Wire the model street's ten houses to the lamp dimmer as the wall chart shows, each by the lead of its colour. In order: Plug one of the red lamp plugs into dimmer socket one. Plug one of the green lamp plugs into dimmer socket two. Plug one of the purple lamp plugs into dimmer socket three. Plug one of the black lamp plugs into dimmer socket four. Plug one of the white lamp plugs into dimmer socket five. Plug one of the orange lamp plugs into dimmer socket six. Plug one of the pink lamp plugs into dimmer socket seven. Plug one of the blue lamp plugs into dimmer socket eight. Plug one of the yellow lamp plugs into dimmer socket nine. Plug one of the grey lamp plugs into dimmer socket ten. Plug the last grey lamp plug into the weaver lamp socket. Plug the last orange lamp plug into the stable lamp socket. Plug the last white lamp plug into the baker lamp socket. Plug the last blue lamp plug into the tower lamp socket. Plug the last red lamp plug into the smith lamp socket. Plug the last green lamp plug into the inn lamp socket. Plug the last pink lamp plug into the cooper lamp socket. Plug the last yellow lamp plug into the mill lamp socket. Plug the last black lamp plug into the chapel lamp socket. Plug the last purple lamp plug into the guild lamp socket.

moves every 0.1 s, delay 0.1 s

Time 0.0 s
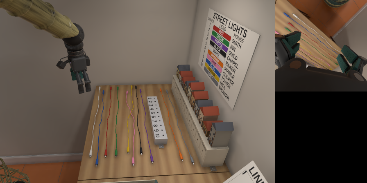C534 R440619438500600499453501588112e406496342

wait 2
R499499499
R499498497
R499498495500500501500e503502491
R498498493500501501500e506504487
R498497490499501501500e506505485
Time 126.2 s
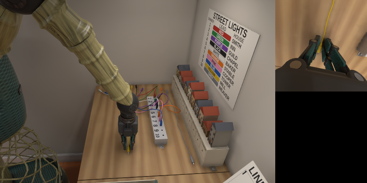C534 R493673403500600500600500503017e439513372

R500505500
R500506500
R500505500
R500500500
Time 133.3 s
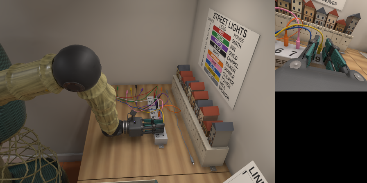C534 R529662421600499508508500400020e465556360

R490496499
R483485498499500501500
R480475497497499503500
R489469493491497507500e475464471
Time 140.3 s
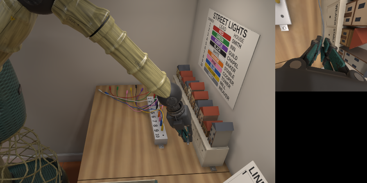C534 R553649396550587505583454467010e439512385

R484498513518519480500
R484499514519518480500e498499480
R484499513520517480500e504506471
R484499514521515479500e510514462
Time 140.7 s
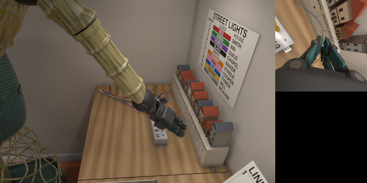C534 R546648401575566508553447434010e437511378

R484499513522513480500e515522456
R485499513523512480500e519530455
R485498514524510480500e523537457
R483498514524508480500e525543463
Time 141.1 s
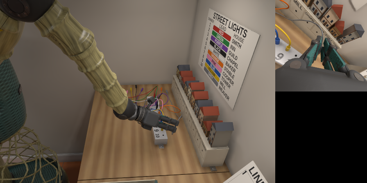C534 R539647407592538508523462410010e444521361

R482499515524506480500e526546469
R483502514524504481500e527551477
R487511512519502484500
R491519509513501489500
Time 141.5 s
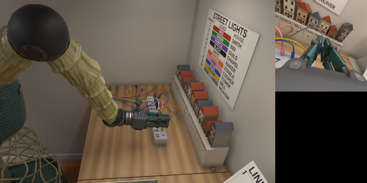C534 R531647413599509507508491401010e455540351

R496519505507500494500
R499515501
R499509501
hold
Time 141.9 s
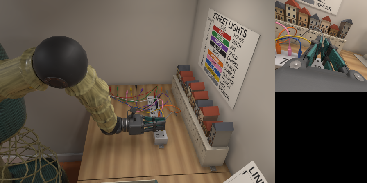C534 R529654415600500508508500400010e460550352

hold
hold
hold
R501500499
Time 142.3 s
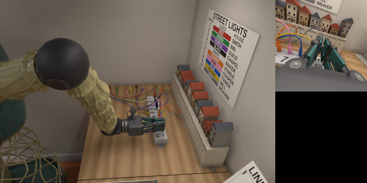C534 R529655415600500508508499400010e460550352

R501502498
R500504497
R500505497
R500505498e502503502
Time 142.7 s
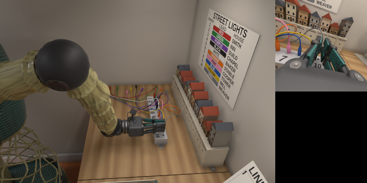C534 R529656414600500508508499400010e460551351

R500504498e502503502
R500504498501500499500e502504501
R500505498e502505500
R500506499500500500500
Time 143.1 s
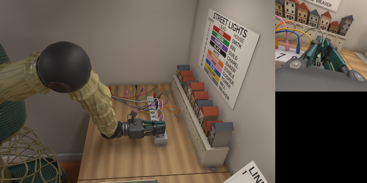C534 R530658413600500508508500400010e461553352

R500505500
R500505500
R500505500
R500507500
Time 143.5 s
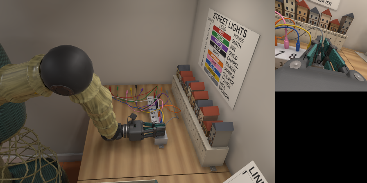C534 R530660413600499508508500400010e462555352

R500507500
R501508500
R501509500
hold
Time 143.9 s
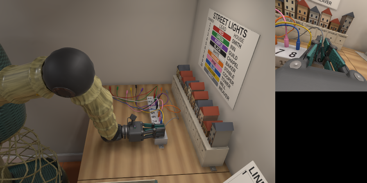C534 R529662413600499508508500400010e463556352

hold
R501502500
R501499500500500502510
R501499500500500501509
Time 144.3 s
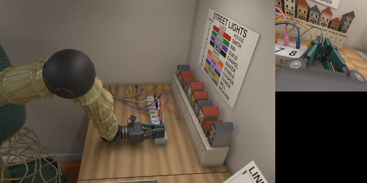C534 R529662413600499508508500400010e463556352

hold
hold
R498499500
R495499500
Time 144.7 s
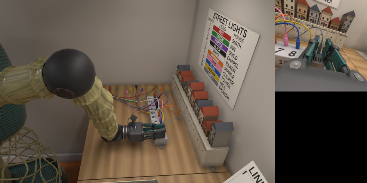C534 R530662413600500508508500400019e463556352

R490496499
R482486500500500501500e493485496
R478474501501500503500e486474491
R484461506503501509500e474460483
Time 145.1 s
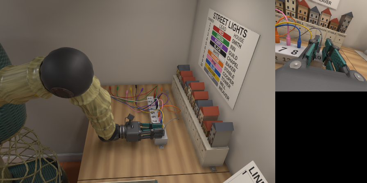C534 R524658412600501508508501400019e459550349

R492454510504501514540e464461462
R499452516505502520540e461476443
R503455521507503525540e463477455
R506464527509503527500e471467488
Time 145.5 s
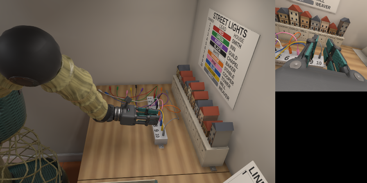C534 R522639417597524505503509400051e444537332

R507478533508504526500e482465516
R507490536508506526500
R507497535508508526500
R509499534508509525500e507491530
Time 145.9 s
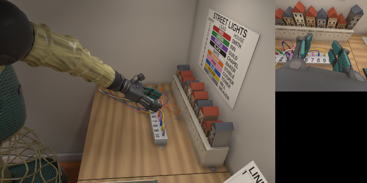C534 R525632431581559503489520403060e440524343

R509499536507511524500e520514518
R510500540507514525500e530532513
R511502542508516526500e532533524
R512502546508519526500e530526540
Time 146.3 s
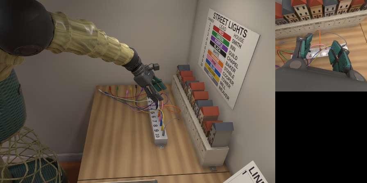C534 R530632447554584498462522410060e451533352

R512500551508521525500
R512501555507523523500
R514501556507526521500
R516501559507528517500
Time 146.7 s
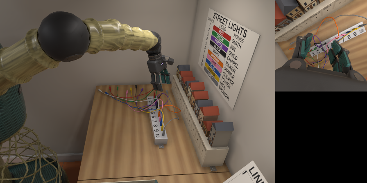C534 R535632470520598496429512431060e462544377

R517501563506529512500
R517501567505530507500
R518505565505529502500
R516516554504524497500
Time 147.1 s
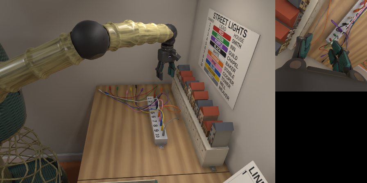C534 R543632498502600501405502469060e466556408

R513528539503518495500
R509537522502511495500
R507539509501505496500
R505530501
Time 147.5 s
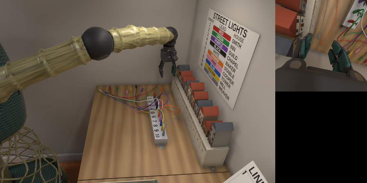C534 R548645513507600503401507492060e467566421

R502518499
hold
R500501499
R500500499
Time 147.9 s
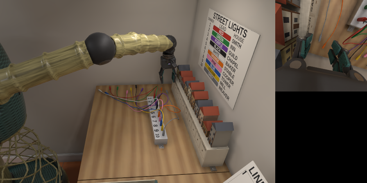C534 R549652513508600503401509492060e468568421

hold
hold
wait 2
R500499499
hold
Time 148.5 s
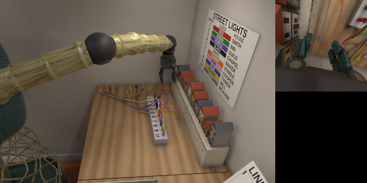C534 R549652513509600503401509492060e468567421

hold
hold
R501507500500499500460
R502515499500499500460
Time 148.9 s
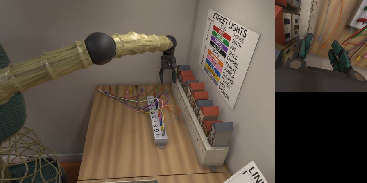C534 R549653512509600503401509492060e468568421

R503524498500499500460
R503529497500499500469
R503530498500499500500
R503527498500499500500
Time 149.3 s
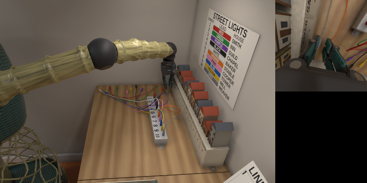C534 R550665511508600503401508490018e469575421

R503520499
R501513500
R500506500
hold
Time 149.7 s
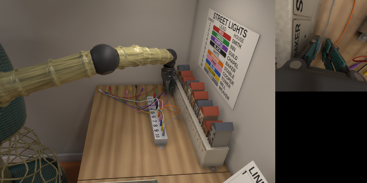C534 R551671511508600504401508490018e470579422

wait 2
R500500501
R500502501
R499503500500500499500
R500504500
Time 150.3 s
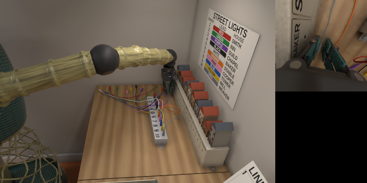C534 R551672511508600504401509490018e470579422

R500505500
R500506501
R500506501
R500505500
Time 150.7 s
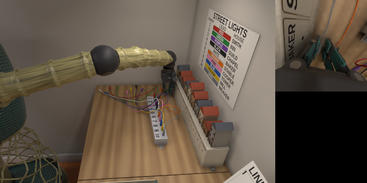C534 R551674511509600504401509490018e470580422

R500505500
R500506500
R500505501
R500500500
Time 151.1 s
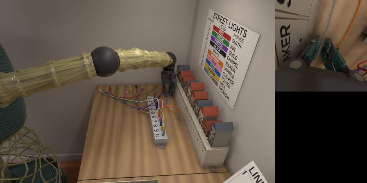C534 R551676511509600504401509490018e470582423

hold
hold
hold
hold
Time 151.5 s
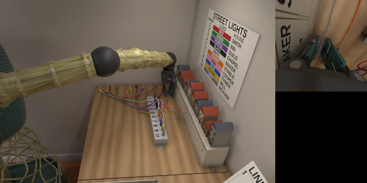C534 R551676511509600503401509490018e470581422

hold
R500500501500500500483
hold
hold
hold
